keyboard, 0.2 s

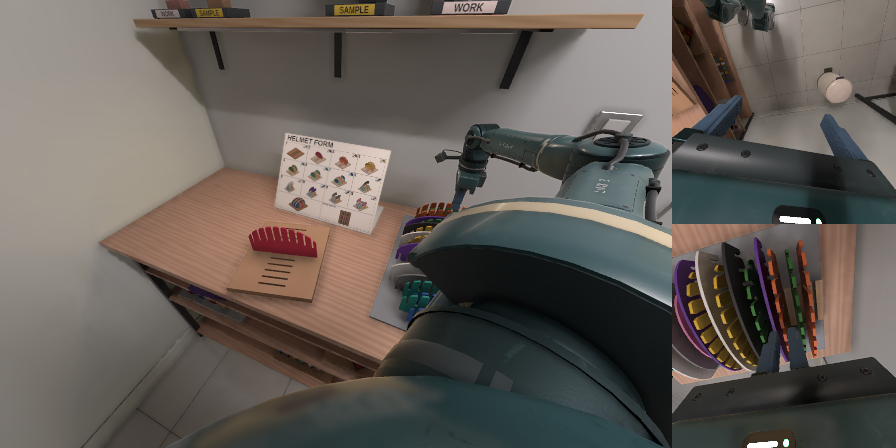R 373 423 589, 1 100 0, 40 0 92, 13. L -404 126 -147, -1 100 0, -71 0 -71, 110. Base. Head -45 41. Camera 584, 0 65 76, 100 0 0

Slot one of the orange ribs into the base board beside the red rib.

R> d1 f6 s1 k1
